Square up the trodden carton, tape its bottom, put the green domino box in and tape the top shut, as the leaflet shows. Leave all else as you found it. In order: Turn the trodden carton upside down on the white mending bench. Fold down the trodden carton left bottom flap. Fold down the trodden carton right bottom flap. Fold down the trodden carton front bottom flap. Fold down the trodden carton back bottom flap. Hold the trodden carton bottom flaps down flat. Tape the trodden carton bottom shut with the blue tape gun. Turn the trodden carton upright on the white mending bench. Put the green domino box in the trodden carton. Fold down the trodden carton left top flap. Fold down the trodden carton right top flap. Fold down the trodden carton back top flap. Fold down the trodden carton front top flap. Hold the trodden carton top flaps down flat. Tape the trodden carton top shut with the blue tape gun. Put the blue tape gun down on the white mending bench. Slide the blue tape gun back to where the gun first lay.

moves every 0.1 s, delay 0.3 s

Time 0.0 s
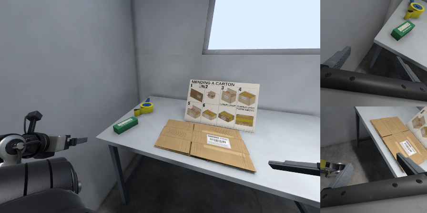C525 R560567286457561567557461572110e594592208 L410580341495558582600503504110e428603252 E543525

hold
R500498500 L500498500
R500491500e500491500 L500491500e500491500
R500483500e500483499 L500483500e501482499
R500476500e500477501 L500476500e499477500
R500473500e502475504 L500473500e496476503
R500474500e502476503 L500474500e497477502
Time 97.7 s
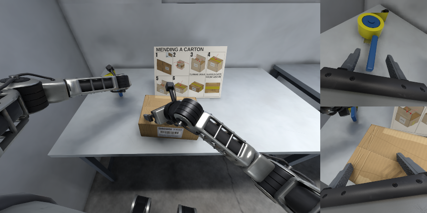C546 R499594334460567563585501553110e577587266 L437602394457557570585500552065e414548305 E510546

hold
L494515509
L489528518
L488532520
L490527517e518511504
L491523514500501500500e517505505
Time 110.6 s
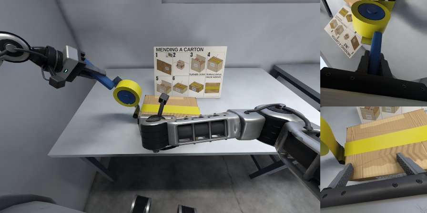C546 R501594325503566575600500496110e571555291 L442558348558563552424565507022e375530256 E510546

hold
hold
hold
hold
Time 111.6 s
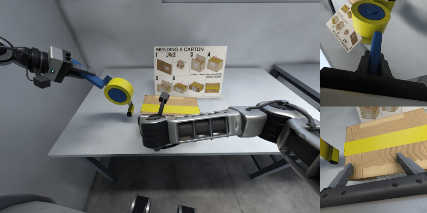C546 R501594325503568573600499496110e571553291 L436558349558563552426567500022e375530254 E510546

R507487497495497498500 L489494500481482497500
R510492498494497497500 L490494500482480497500
R512496499492496496500 L491495501484479497500
R513498499492495495500 L491496501485479498500
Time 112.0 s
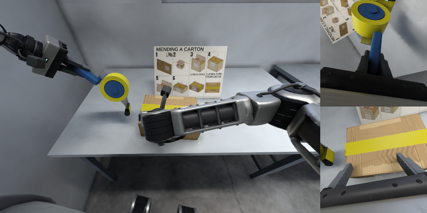C546 R504588323503572570600497499110e573543293 L431555349547575546433564463022e376529259 E510546

R514500500492494495500 L492497501486478498500
R514501499491494496500 L493499501488477498500
R515500499491494497500 L493500501489477499500
R515500499492494497500 L494501501490477499500
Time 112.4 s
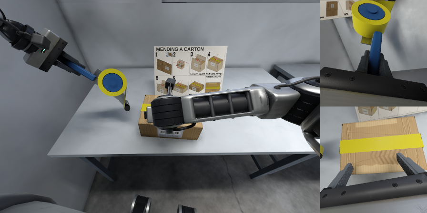C546 R509587323503579561599490507110e579540292 L427554349534585540451553431022e377527265 E510546

R515500499492493497500 L495502501492476499500
R515500499492493498500 L495503501494475499500
R515500500492493499500 L496505502495475499500
R516501500492493499500e518502491 L498506502497475499500
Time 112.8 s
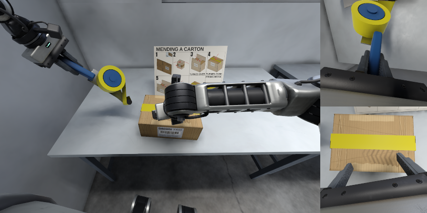C546 R515587322502586551598487518110e586537290 L424554350520591537479541411022e379526269 E510546

R516500500492492500500 L498507502498475499500
R517500499492492500500 L499508502500475499500e504497507
R517499500493492501500 L500510503501475498500e504497507
R517500500494492502500 L501511503503475498500e503497505
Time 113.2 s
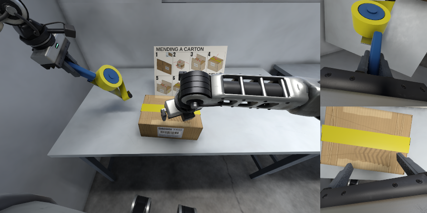C546 R522587322498591540595489530110e594537286 L422557351505593537513536408022e381526273 E510546

R517500499494491503500 L501512503505475498500e503502506
R517499499494491503500 L502512503507475498500e504504507
R518499500495491503500 L504514503508476497500e504503507
R518499500496491504500 L505515504509476496500e505503508
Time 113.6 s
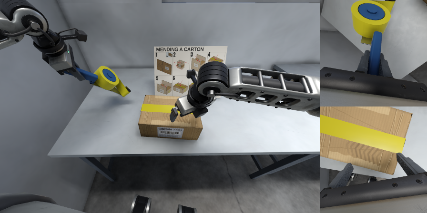C546 R529587322491595531590495542110e602537281 L422563352491592539546539420022e382525276 E510546

R518499500497491505500 L505517504510477495500e505502507
R519499500498491505500 L506518504511477495500e505503508
R519499501498491505500 L507519504513478495500e506507510
R519499501498491505500 L508520504514479494500e507508510
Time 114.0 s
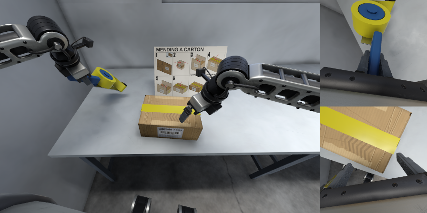C546 R536586322483596524585502553110e608537276 L423569354480588543570543443022e383526278 E510546

R519499501500491506500 L508522504515480493500
R519498501502492507500 L509522504515480492500
R520498502503492507500 L511523504516481491500
R519498502503492506500 L511524505517482490500
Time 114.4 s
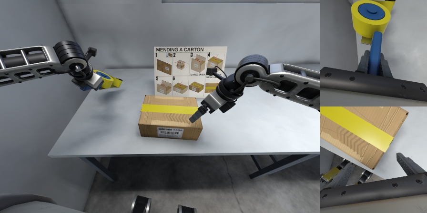C546 R545586323471594518575511565110e616538267 L427580356470580552588544482022e386530283 E510546

R519498502504493506500 L512525505517483490500
R519498502506493506500 L513525505518483489500
R520498502507493506500 L514526505518484488500
R519498502507494506500 L513528505518486488500
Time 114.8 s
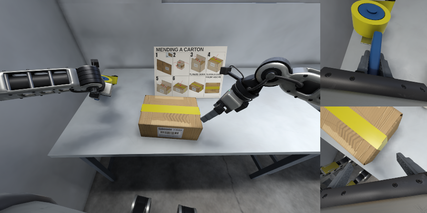C546 R553585324460590518566514574110e621540259 L431591358465572560593532516022e390536288 E510546

R516498502507495505500 L511527505516488490500e515519511
R514498502506496504500 L510527503514490491500e518512514
R515498502506496503500 L508526503511493493500e520499518
R516498502508496503500 L504528502507496497500e522493520
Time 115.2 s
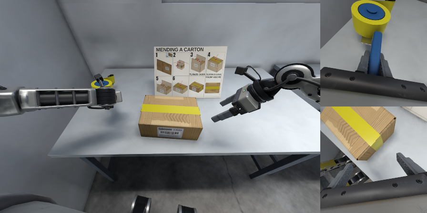C546 R561584325451584523558511581110e625541250 L437603360463563568591509541022e396544293 E510546

R517498502509496503500 L500526501e519496516
R518497503510496504500 L499521499e515500511
R515498502508497503500 L500512499e512501508
R509499501505499502500 L500504500e507502504
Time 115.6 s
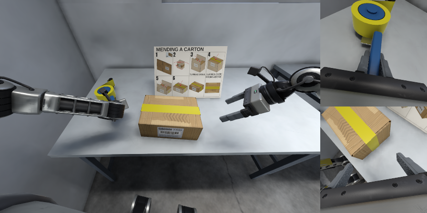C546 R567583326446579529552505585110e627541244 L439615361462559571588499548022e404543299 E510546

hold
R500500500500500500500
hold
L500500499500500501520
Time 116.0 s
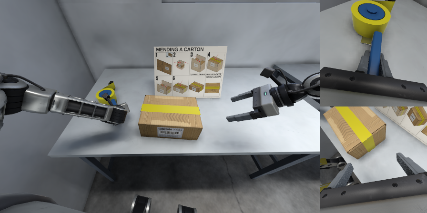C546 R571583326442574534550499587110e629541240 L439618361461557572588499548022e406543301 E510546

L501498498
L503489494499500500500
L506472486497500500500
L505465483493502499500
L500478486485505498500
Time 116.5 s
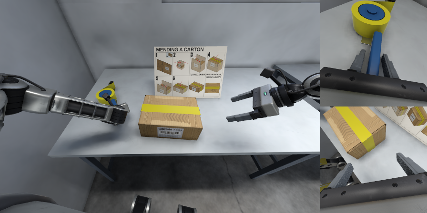C546 R571583326442574534550500587110e629541240 L439618361460557572588500548042e406543301 E510546

L494494491480508497500
L492500494478511496500
L491499494479513495500
L490498494482515493500
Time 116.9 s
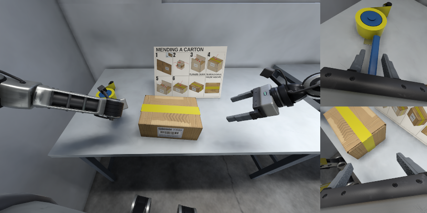C546 R571583326442574534550500587110e629541240 L440607355465569564590505543042e398535296 E510546

Re500501500 L489497494486518492500e479489476
L489497494491521493500
L489496495496523494500
L488495496501524496500
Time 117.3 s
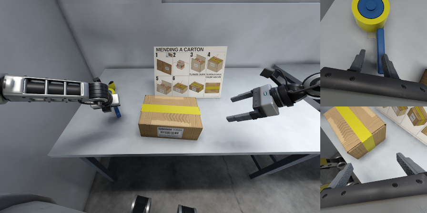C546 R571583326442574534550500587110e628541240 L436607352483587547597507522042e389530287 E510546

L489495498504520498500
L494498498503511499500
L499500500501504500500
L500500500
